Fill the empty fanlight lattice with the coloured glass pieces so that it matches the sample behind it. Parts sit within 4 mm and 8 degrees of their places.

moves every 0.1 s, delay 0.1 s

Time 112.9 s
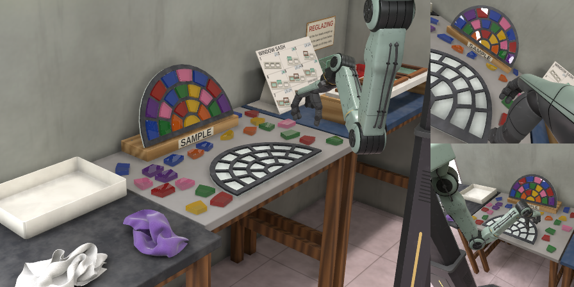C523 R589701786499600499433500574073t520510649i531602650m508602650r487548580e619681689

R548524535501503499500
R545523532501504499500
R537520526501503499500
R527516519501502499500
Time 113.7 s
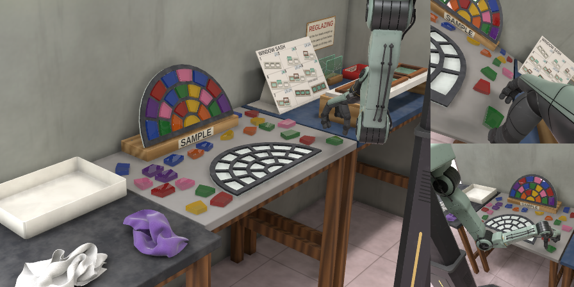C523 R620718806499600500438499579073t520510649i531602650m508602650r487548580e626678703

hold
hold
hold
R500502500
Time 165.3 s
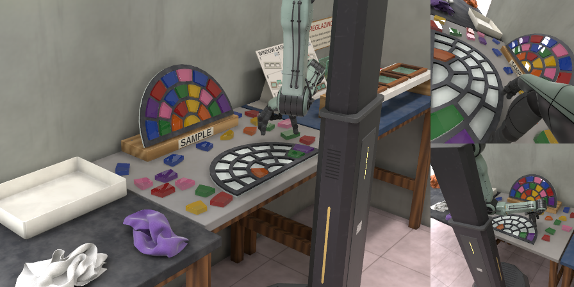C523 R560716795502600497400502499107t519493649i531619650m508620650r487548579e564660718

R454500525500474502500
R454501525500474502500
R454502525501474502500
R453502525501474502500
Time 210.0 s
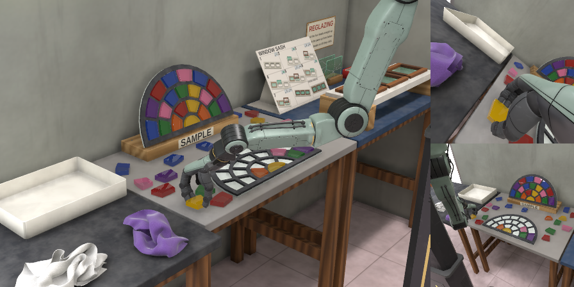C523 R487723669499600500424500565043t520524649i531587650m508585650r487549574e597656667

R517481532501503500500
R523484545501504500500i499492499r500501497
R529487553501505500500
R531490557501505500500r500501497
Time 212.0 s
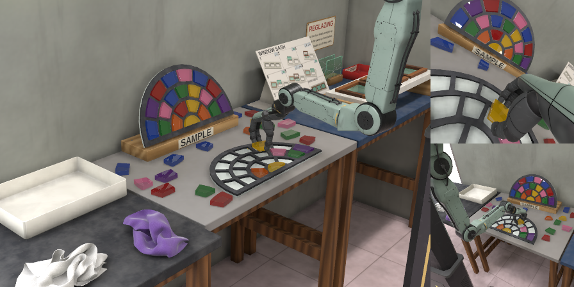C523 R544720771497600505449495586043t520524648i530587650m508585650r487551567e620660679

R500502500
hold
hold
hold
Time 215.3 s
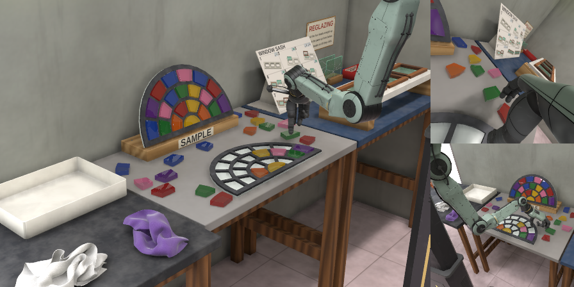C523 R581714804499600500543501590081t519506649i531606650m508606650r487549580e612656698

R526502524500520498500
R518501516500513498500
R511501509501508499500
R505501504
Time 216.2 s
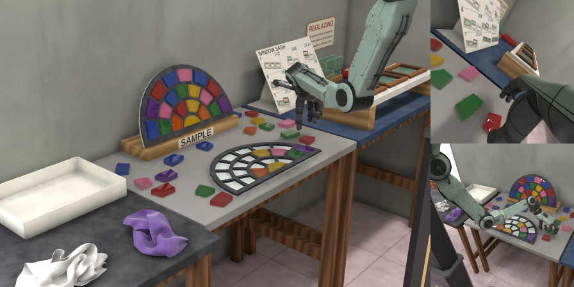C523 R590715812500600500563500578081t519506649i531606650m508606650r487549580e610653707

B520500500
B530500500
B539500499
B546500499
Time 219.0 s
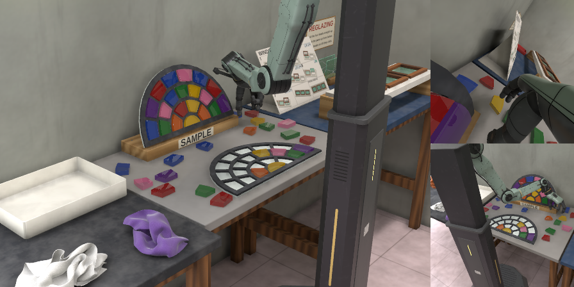C523 R536715852500600500572500570081t519506649i531606650m508606650r487549580e550650748

R524508519500517500500
R516509514500512500500
R509509508500507500500
R504507503500503499500
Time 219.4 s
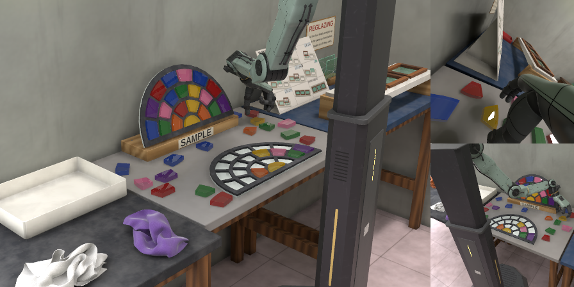C523 R546719860499600500587500550081t519506649i531606650m508606650r487549580e549643762

R502504501500501499500
hold
R500500500
hold
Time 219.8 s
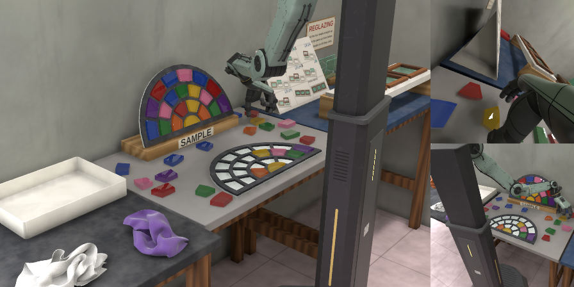C523 R548721861500600500588500547081t519506649i531606650m508606650r487549580e548641764

hold
R499512499t500503500m500498500
R499522499t500506500i500496500m500495500
R499519500t500509500i500493500m500492500
R499511500t500511500i500490500m500490500
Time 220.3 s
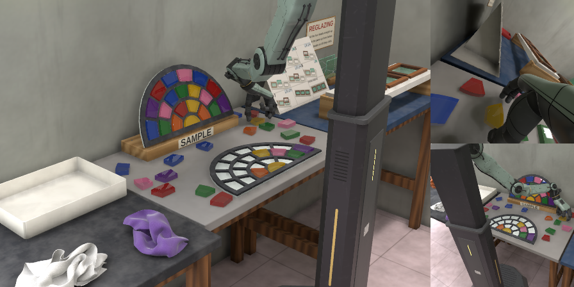C523 R547727861500600500588500547075t520510649i531604650m508603650r487549580e548640766

R500505500501501501500t500511500i500489500m500489500
Rt500510500i500489500m500489500
R500499499500500500500t500508500i500495500m500495500
Rt500496500m500495500
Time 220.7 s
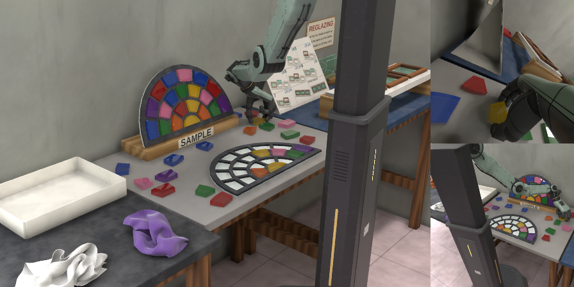C523 R547729861499600500589500546051t520521649i531592650m508590650r487549580e547639767

Rt500502499i500497499m500498499r500500499
R500497500t501508499i499494499m500496499r500500496
R500493500t501515498i499493499m500496498
R500486500r500500496
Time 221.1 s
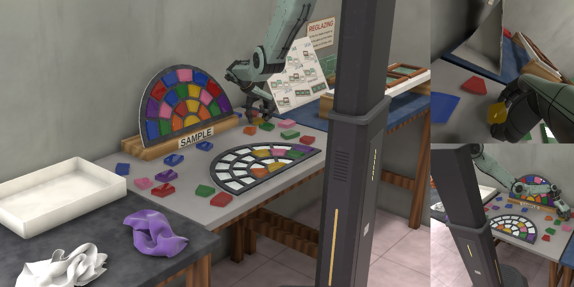C523 R547728861500600500589500547049t520522649i531590650m508588650r487549576e547640767

R500479499500499500500t501515498i499491499m500493499r500500497
R500478494500495500500t501514498m500493499r500500497
R500481488500491500500r500500497
R501485481500487500500r500501497
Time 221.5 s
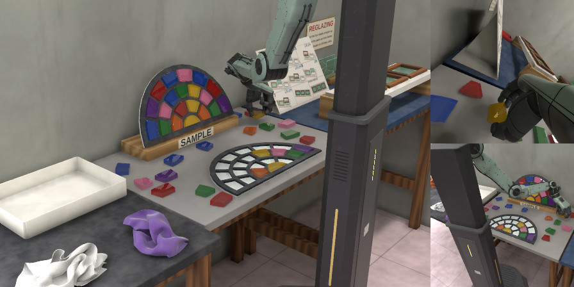C523 R547720859500600500586500551048t520522649i531590650m508588650r487549573e549643761

R501489476499483499500
R501491473499480499500r500501497
R501492470500478500500
R501493467500475500500r500501497
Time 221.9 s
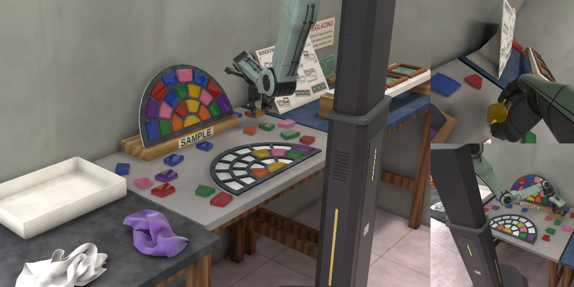C523 R547714849501600500569500572048t520522649i531589650m508588650r487550570e555653745

R502493463500472499500
R502494459500470499500
R501496458500470500500
R501497460500470500500
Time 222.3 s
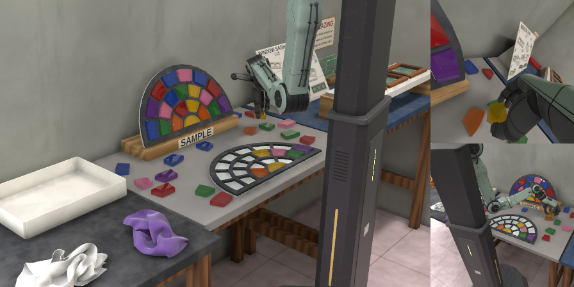C523 R547712832502600501532499595048t520522649i531589650m508588650r487551567e563659722

R501498463500471500500
R501499464499473500500
R501499464499474499500
R501500465500474500500
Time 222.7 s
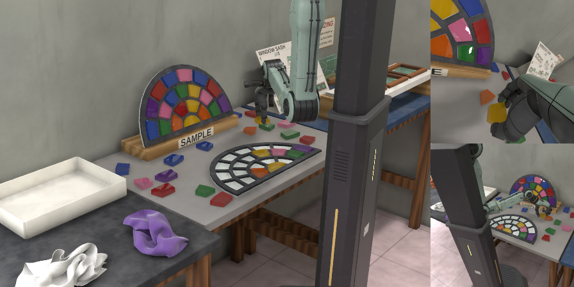C523 R548710815503600502489499599048t520522649i531589650m508588650r487551567e568660702

R501501466500475500500
R502502466500475500500
R502502465499474500500
R501502465499473500500
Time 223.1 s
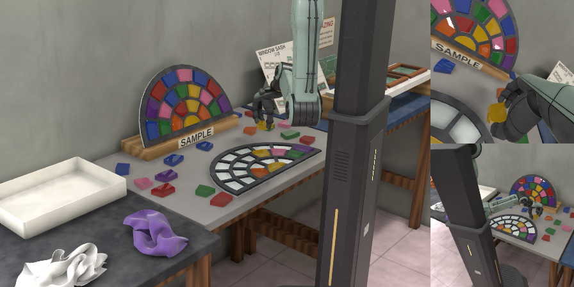C523 R548710800503600504451498587048t520522649i531589650m508588650r487551567e568658689

R501503464500472500500
R501504462500472500500
R502505459499470500500
R502507458499469500500
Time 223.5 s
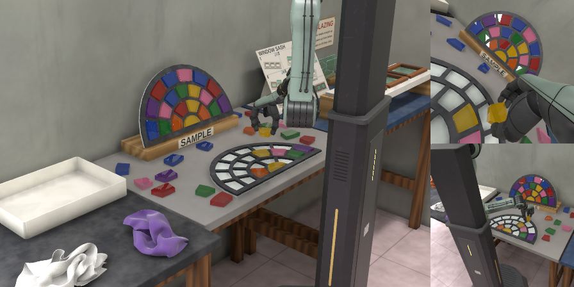C523 R548711783502600507419498559048t520522649i531589650m508588650r487551567e564657681

R502509458499468500500
R501511458498469500500
R501512464498473501500
R502513472498479500500
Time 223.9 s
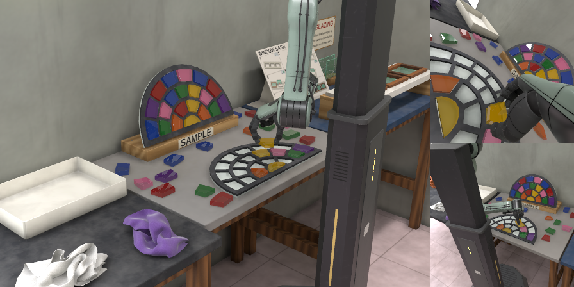C523 R548715765499600508401498515048t520522649i531589650m508588650r487551567e559655678

R502513481498486500500
R501512488498491500500
R500509495499496500500
R500506498
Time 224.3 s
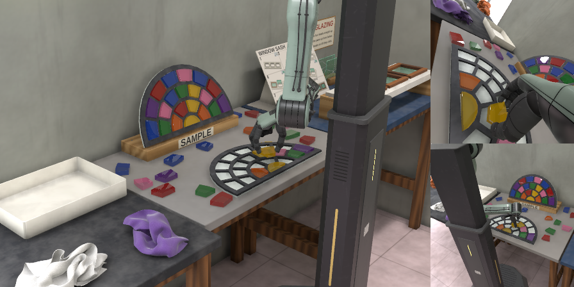C523 R548721758497600507400497495048t520522649i531589650m508588650r487551567e559655678

hold
hold
hold
R500506499499500500500
R500512498
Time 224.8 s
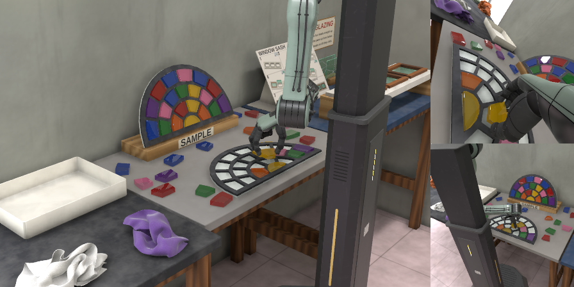C523 R548721757497600506400497496048t520522649i531589650m508588650r487551567e559655678

R500511499t500514497r500501500
R500506500500501499500
R500503499498500498500
R500501498496500498500
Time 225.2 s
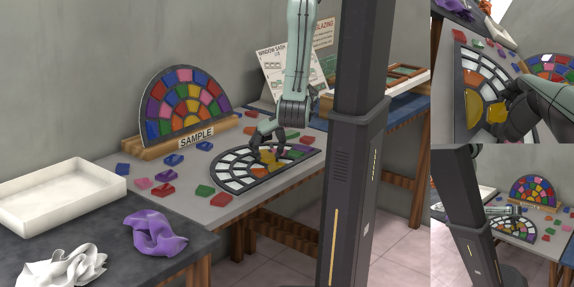C523 R548726757497600505400498496048t519522648i531589650m508588650r487552567e559655678

R500500500495500498500
R500500502495500497500
R500500502497500498500
hold
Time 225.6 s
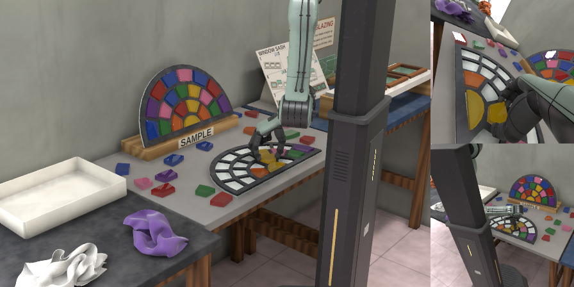C523 R548726757501600499400501496048t519522648i531589650m508588650r487552567e561656681

hold
R500500499t500507499i500496499m500497499
R500501499t501500500i500499500m500499500
Rt500499500i500501500m500501500
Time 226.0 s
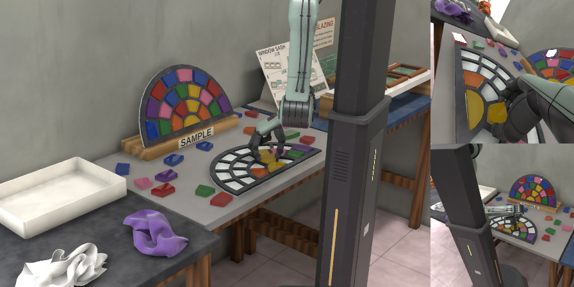C523 R548726757501600498400501496048t519522648i531590650m507588650r487552567e561656681

R501499499499500500500
R501495499t499500500i500501500m500502500
R500491499t500499500i500502500
R500486499t500495500i500505500m500505500r500500501
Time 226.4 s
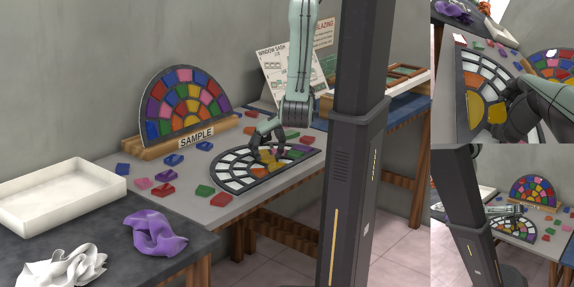C523 R549725756501600497400501496051t519521648i531591650m507590650r487552567e561656681

R500483502500501500500t500492500i500508500m500510500r500498505
R499480509500505500500t500490500i500510500m501512500r500497508
R499478518500509500500r500497508
R498477531500515500500r500499506
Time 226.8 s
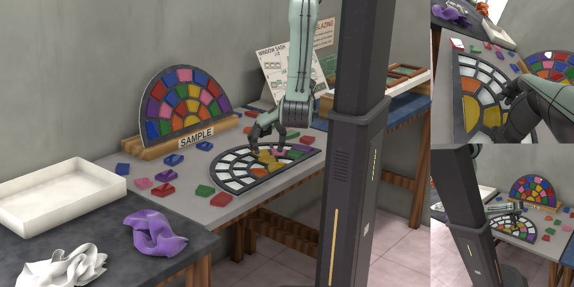C523 R548717759501600497400501501070t519512648i531601650m508601650r487549574e561657682

R497476541501521500500r500500504
R497476548501525501500r500500503
R497476552501527501500
R497477554501528500500
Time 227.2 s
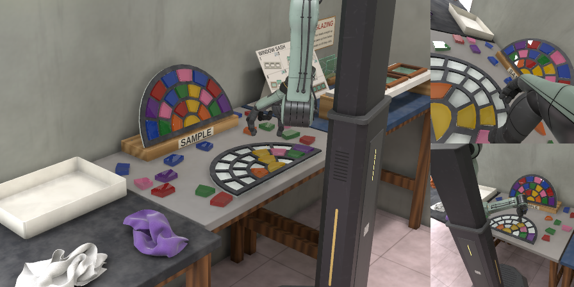C523 R548708775500600497404501529075t519509648i531603650m508603650r487549579e563658688

R497478554501528500500
R497478554501528500500
R497479554502528500500
R497480555502528500500
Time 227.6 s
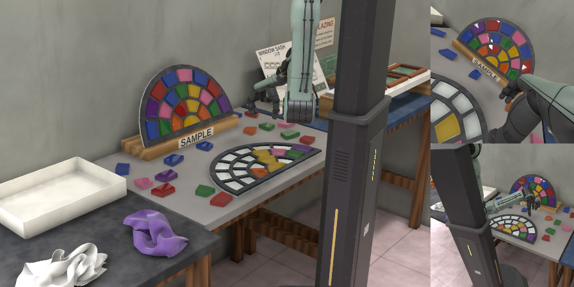C523 R547698798500600497425502566075t519509648i531603650m508603650r487548580e566660701

R497480555502528499500
R496480555502528499500
R496481554502529499500
R497481555501529499500
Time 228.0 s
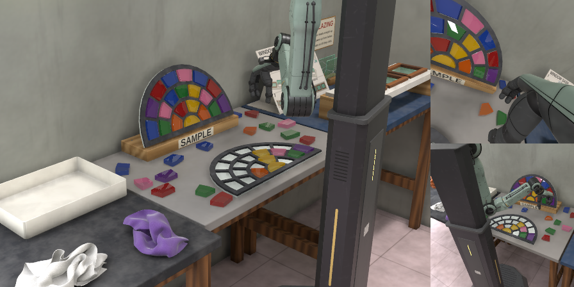C523 R546689823499600498459501591075t519509648i531603650m508603650r487548580e566660717

R497482553501528499500
R497485545502523499500
R498488535502518499500
R499492524501513499500
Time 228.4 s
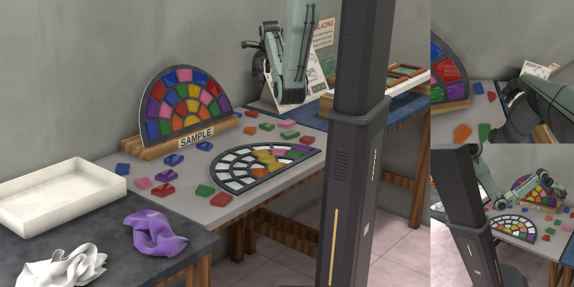C523 R545681845499600499499501600075t519509648i531603650m508603650r487548580e562656737

R499495514501507499500
R500498506501503500500
hold
hold
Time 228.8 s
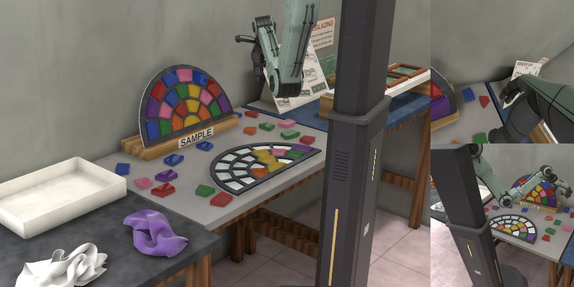C523 R544679853500600500512500599075t519509648i531603650m508603650r487548580e560653744

hold
R500502500
R499506500e499506500
R500512500e499513501
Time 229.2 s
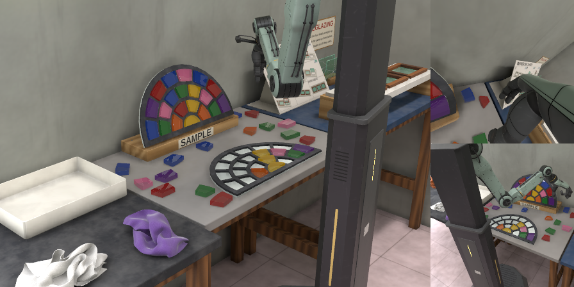C523 R545679853500600500512500599075t519509648i531603650m508603650r487548580e560654744

R500518500e500519500
R500523500e500521499
R500527499e500521498
R500522499e500520499
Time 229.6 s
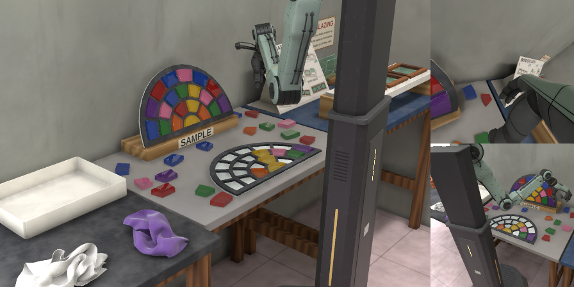C523 R544687853500600500512500599075t519509648i531603650m508603650r487548580e560661743

R500518500e500519501
R500518500e500519501
R500520500e500520500
R500520500e500520500
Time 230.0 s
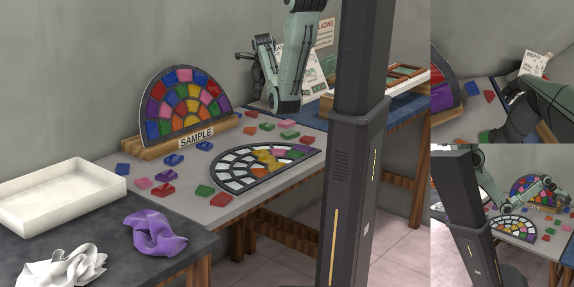C523 R544696853500600500512500599075t519509648i531603650m508603650r487548580e560670743

R500519500e500520500
R500520500e500520500
R500520500e500520500
R500519500e500520500
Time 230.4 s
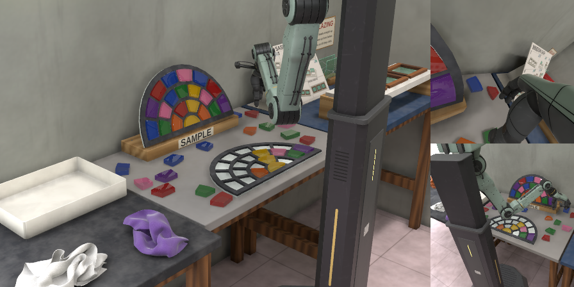C523 R544705853500600500512500599075t519509648i531603650m508603650r487548580e560679743

R500519500e500520501
R500516500e499520501
R500511499e499517502
hold
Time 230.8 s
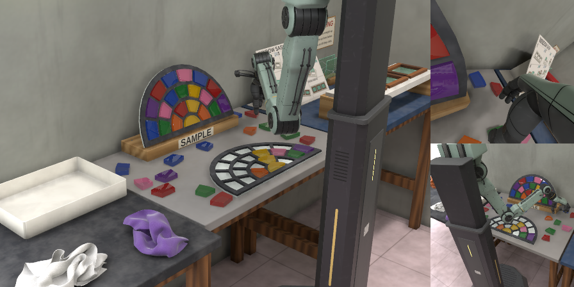C523 R544714853500600500512500599075t519509648i531603650m508603650r487548580e560688743

hold
hold
hold
hold
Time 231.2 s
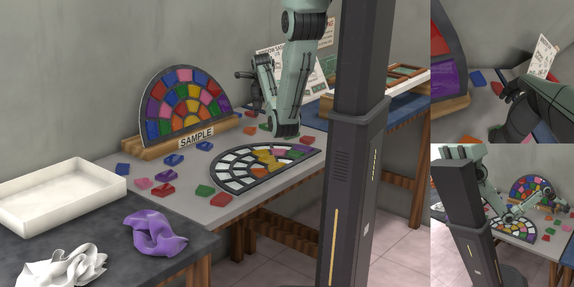C523 R544715853500600500512500599075t519509648i531603650m508603650r487548580e560690744

R500501507500504500500
R499500515500508499500
R498500525500513499500
R498501533500517500500
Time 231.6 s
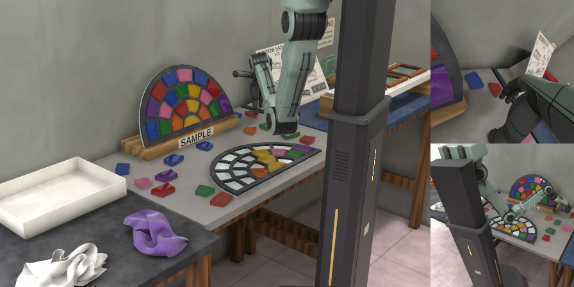C523 R544715857500600500521500598075t519509648i531603650m508603650r487548580e559689747

R498502538500519500500
R498503539501520500500
R497504537501519499500
R497506533501517499500
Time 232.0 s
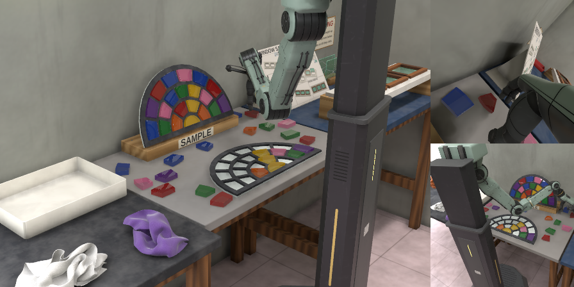C523 R544716874500600499548501587075t519509648i531603650m508603650r487548580e554680762

R498508527501514500500
R499510519501510500500
R500509510501506499500
R500507504
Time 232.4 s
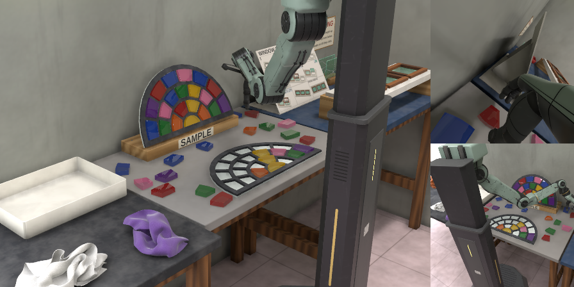C523 R543720884500600499564500577075t519509648i531603650m508603650r487548580e549670775

R499504501
hold
hold
R499512500500500501500t501502501m500499500
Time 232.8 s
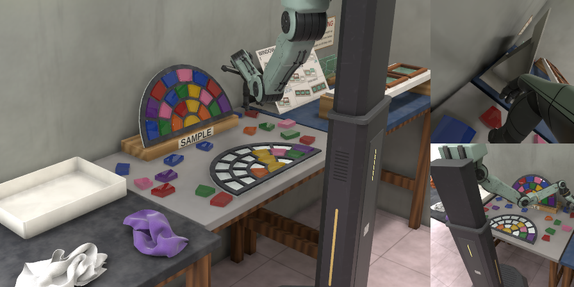C523 R543721885501600500565499576075t519509648i531603650m508603650r487548580e549668776

R498522500500501501500t501506501i500496500m500495500
R499520500t500509500i500493500m500492500
R499511500t500511500i500490500m500490500
R500505499t500510500i500489500m500489500
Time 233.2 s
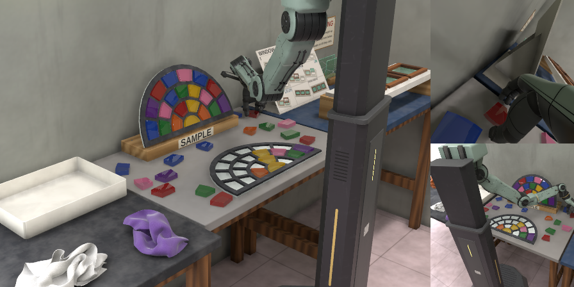C523 R543729885500600500566500576062t520516649i531598650m508597650r487548580e548668776

Rt500510500i500489500m500489500
Rt500508500i500494500m500495500
Rt500498500i500494500m500500499
Rt500503499i499497499m500497499
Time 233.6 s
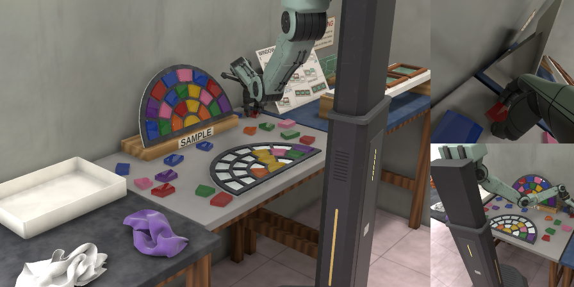C523 R543729885500600500566500576045t520524649i531588650m508588650r487548580e548668776

R500497500t501509498i499495499m500494498r500500497
R500493500t501516497i499494498m500492498r500500496
R500485500m500494499
R500479499500501500500t501515497i499492498m499492498r500500497
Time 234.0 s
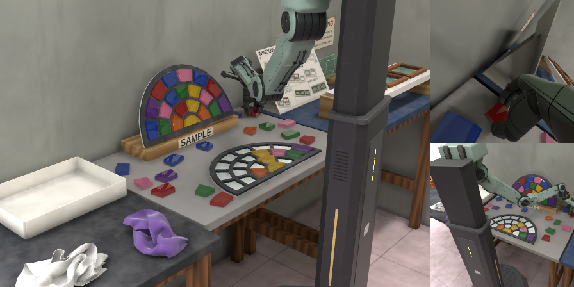C523 R543726885500600500566500576043t520524649i531586650m509587650r487548576e548668776

R500478496500506500500i499492499r500500497
R499481491500513500500r500500497
R499486486500521500500r500501497
R499491481499528500500r500501497
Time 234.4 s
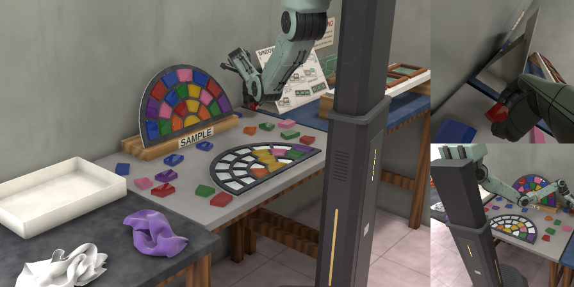C523 R543719882500600501575500566043t520524649i531586650m508586650r487549573e547668776

R498497478499533500500
R498502477499534499500r500501497
R499506479499531499500
R500510482499526499500
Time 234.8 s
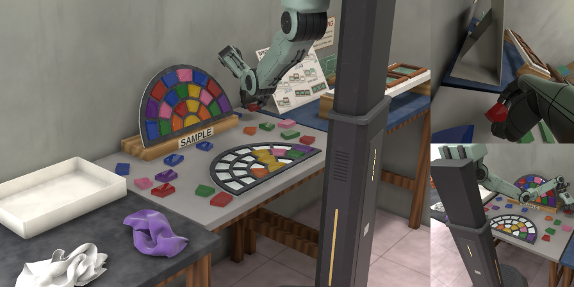C523 R542718873500600501597500523043t520524649i531586650m508586650r487550569e542663779

R500514486499520500500r499501498
R500516491499514500500
R500516496499507500500
R500514499
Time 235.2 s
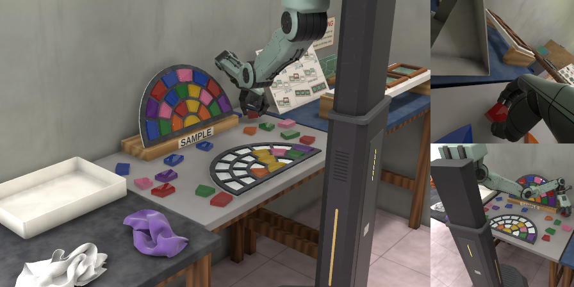C523 R541725868500600500600500496043t520524649i531586650m508586650r486551567e539658784

R500511499
R500507500
R500503500
hold
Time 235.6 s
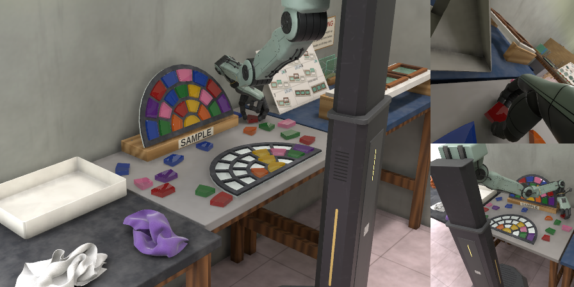C523 R541729868500600500600500496043t520524649i531586650m508586650r486551567e539655785

R500500500
hold
hold
R500500500t500511498i500495499m500494498
R500501500t500504500i500498500m500498500
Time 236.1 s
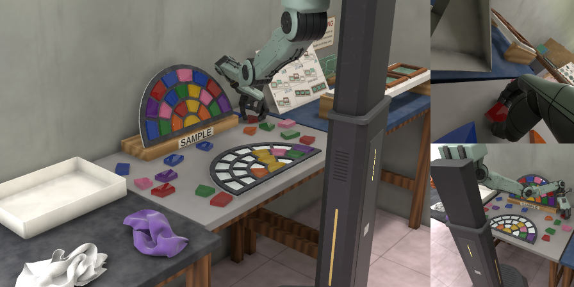C523 R541729868500600500600500496043t520524649i531586650m508586650r486551567e539655785

Rt500499500i500501500m500501500
R500500500
R500496500i500501500m500501500
R500490499t500499500i500501500m500501500
R500485499t500497500i500503500m500503500
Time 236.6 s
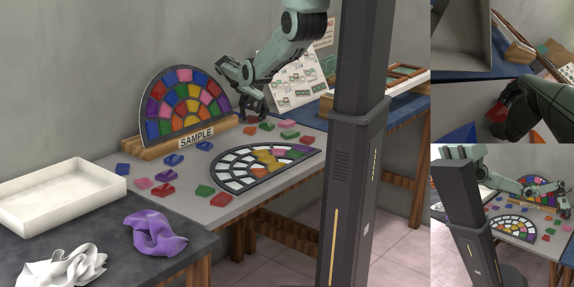C523 R542729868500600500600500496047t519522649i531587650m508588650r486551567e539655785

R500484500500499500500t500494500i500508500m500507500r500499504
R500487500500492500500t500491500i500510500m500510500r501499506
R500491500500485500500t500490500i500511500m500511500r501499506
R500494499500478500500i500508500m500508500r500499507
